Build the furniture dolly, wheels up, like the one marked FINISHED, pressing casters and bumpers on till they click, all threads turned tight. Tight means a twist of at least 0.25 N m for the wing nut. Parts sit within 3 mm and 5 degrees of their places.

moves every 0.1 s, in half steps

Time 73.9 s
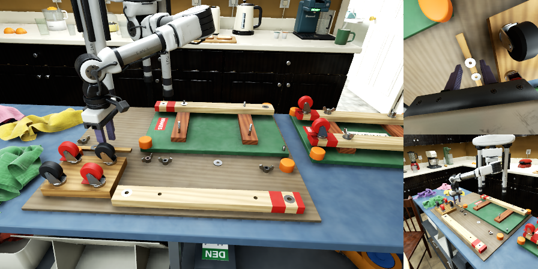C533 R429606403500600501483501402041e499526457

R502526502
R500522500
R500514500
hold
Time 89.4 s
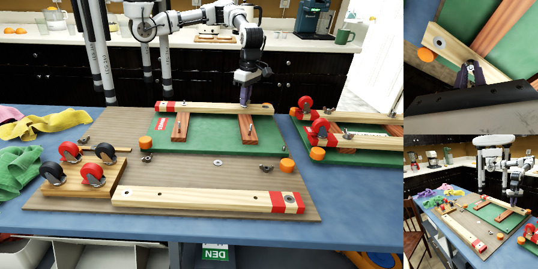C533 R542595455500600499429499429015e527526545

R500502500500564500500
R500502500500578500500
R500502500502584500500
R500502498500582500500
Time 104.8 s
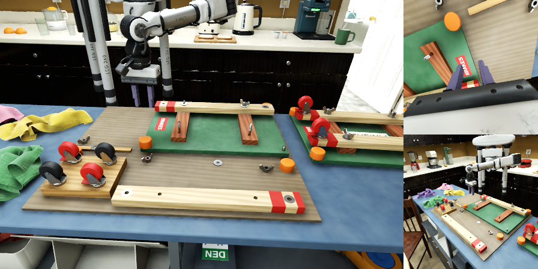C533 R454585429500600500401500515035e519516487

R392500468500514500500
R392500468500514500500
R392500468500516502500
R392500468500516502500
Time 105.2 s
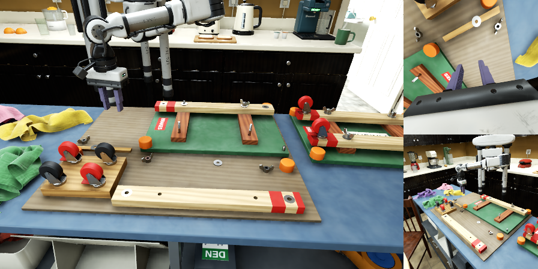C533 R428585421500600501404500527035e506515467

R396502469498516500500
R406514470498516500500
R419532474500512502500
R446558485500508502500
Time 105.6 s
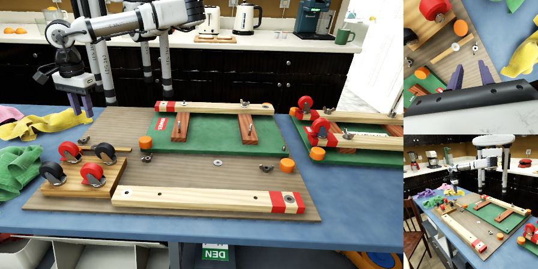C533 R408589415500600501407500537035e490518452

R473574491
R492566499
R500544500
R500520500
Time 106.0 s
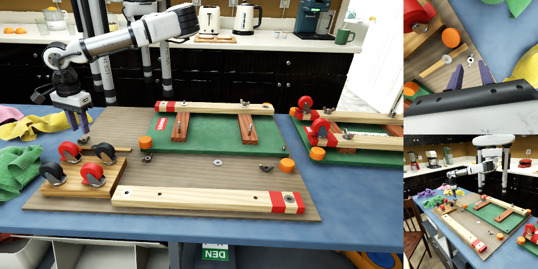C533 R405601414500600501408500539035e487524448

R500506500
hold
hold
hold
R502508500
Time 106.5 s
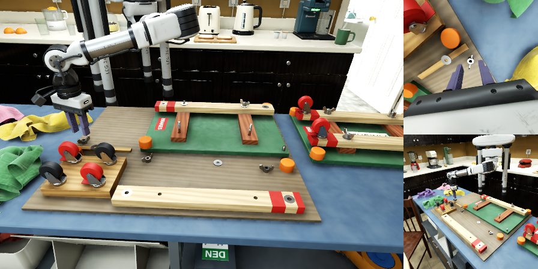C533 R405603414500600500408499539035e487525448

R502518502
R502532502
R500542500500502500500
R500538498
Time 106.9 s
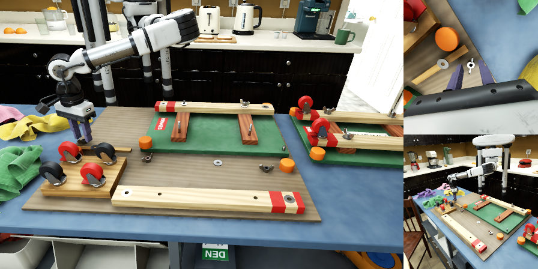C533 R405610414500600501408499539035e487528447

R500524500
R500510500
hold
R500500500
R500500500500500500465
hold
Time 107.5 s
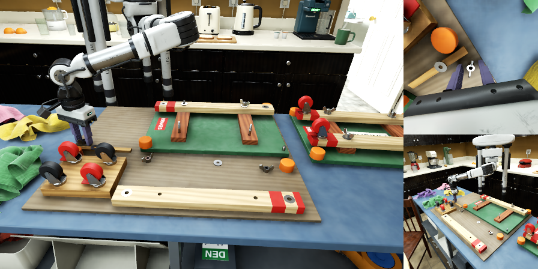C533 R405612414500600500408500539035e487530447

hold
hold
hold
hold
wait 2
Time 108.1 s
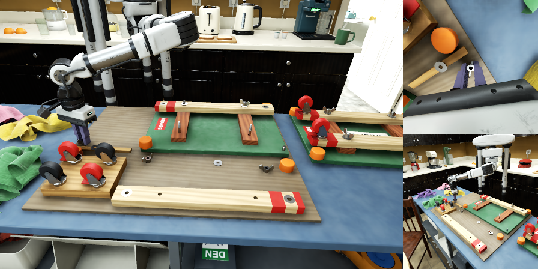C533 R405612414500600500408500539015e487530447

R500488500
R504472503
R518456511
R537448522
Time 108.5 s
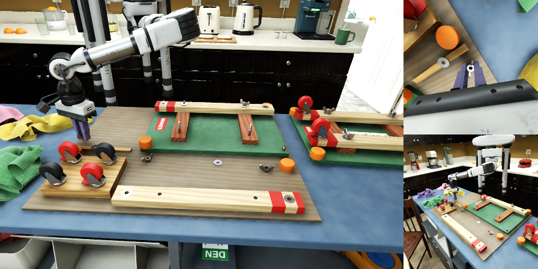C533 R406607415500600500408500540015e488527448

R563454535e561476549
R580468544
R589478549
R591482551
